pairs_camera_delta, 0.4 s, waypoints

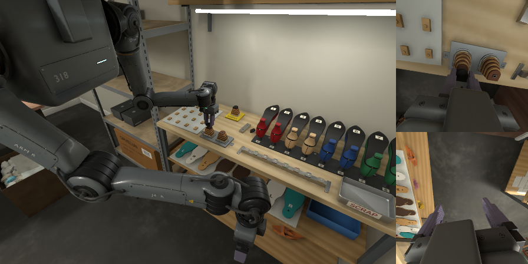R 132 313 553, 4 81 59, -36 56 -75, 94. L 65 -53 1087, 4 81 59, 79 33 -51, 28. Base. Camera 699, -4 -81 -59

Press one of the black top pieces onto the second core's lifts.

R: position x=+0 y=+0 z=+0 | L: position x=+0 y=+6 z=+4 rotation rx=+0.1 ry=+0.0 rz=+0.0 grip=-28 | base forward=+0 left=+0 turn_left=+0.0
